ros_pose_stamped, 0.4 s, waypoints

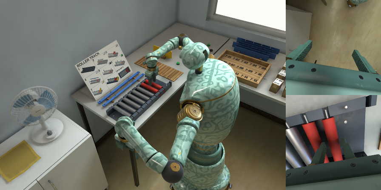R 465 -239 864, -1 0 -100, -32 -95 0, 40. L 362 443 967, 1 -1 -100, -97 25 -1, 110. Base. Camera 5 1026 1998, 29 -67 -69, -93 -35 -5
right_pose: {position: {x: 0.4646, y: -0.2386, z: 0.8638}, orientation: {x: -0.987, y: 0.160, z: 0.007, w: 0.001}}
right_gripper: {position: 0.0401}
left_pose: {position: {x: 0.3623, y: 0.4431, z: 0.9674}, orientation: {x: -0.612, y: 0.791, z: -0.005, w: 0.002}}
left_gripper: {position: 0.1100}
base: {forward: 0.0000, left: 0.0000, turn_left: 0.000}

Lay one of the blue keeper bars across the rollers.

right_pose: {position: {x: 0.4648, y: -0.2394, z: 0.9310}, orientation: {x: -0.987, y: 0.160, z: 0.007, w: 0.001}}
left_pose: {position: {x: 0.3620, y: 0.4430, z: 0.9675}, orientation: {x: -0.612, y: 0.791, z: -0.006, w: 0.002}}
base: {forward: 0.0002, left: 0.0000, turn_left: 0.000}
